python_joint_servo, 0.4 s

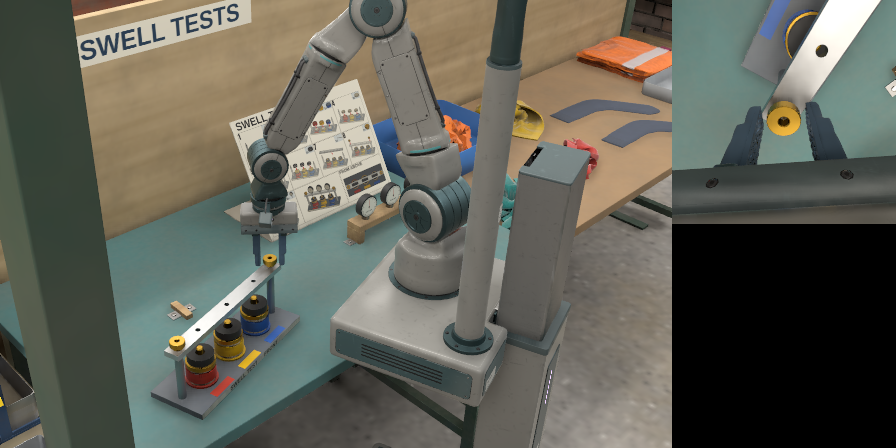R joints 16 18 39 138 -24 29 -81, 367 107 991, 0 0 -100, 83 55 0, 37. Torso joints 602. Base. Camera -413 1325 1967, 39 -76 -53, -88 -47 2
arm.servo_j([0.274, 0.320, 0.673, 2.417, -0.415, 0.506, -1.414])
arm.gripper.move(0.037)
torso.move(0.602)
base.move(0.000, 0.000, 0.000)

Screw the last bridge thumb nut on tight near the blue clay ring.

arm.servo_j([0.458, 0.384, 0.890, 2.416, -0.586, 0.554, -2.126])
arm.gripper.move(0.017)
